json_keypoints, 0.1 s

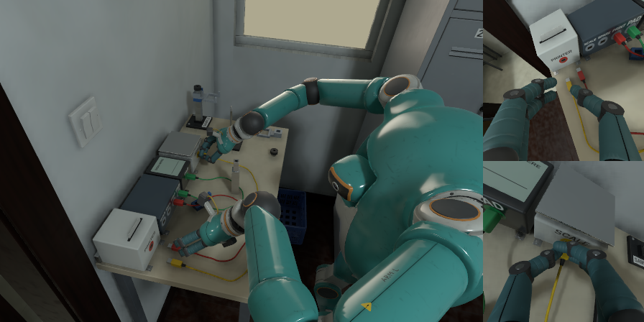R 592 -187 52, 71 -4 -71, 32 -88 36, 0, tips 0 -9 144, 12 -7 140, -12 13 147. L 494 212 126, 69 -4 -72, -35 -89 -29, 20, tips 0 19 146, 12 -18 147, -12 -18 147. Base. Camera 300 605 745, 15 -74 -65, -97 -23 4
{"right": {"points": [506.7, -182.2, 136.3, 588.5, -178.1, 48.0, 594.8, -195.6, 55.3], "thumb": [0.0, -9.2, 143.7], "index": [11.5, -6.8, 140.2], "middle": [-11.5, 13.3, 147.0]}, "left": {"points": [410.9, 216.1, 212.3, 486.8, 193.8, 119.8, 500.8, 229.7, 131.4], "thumb": [0.0, 19.1, 145.9], "index": [11.5, -18.1, 146.5], "middle": [-11.5, -18.5, 146.8]}, "base": [0.0, 0.0, 0.000]}

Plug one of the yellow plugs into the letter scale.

{"right": {"points": [506.4, -183.1, 137.2, 588.1, -179.0, 48.9, 594.4, -196.6, 56.2], "thumb": [0.0, -9.3, 143.8]}, "left": {"points": [419.1, 211.9, 194.0, 494.7, 189.8, 101.2, 508.7, 226.0, 112.8], "middle": [-11.5, -18.5, 147.1]}, "base": [-0.1, 0.0, 0.000]}
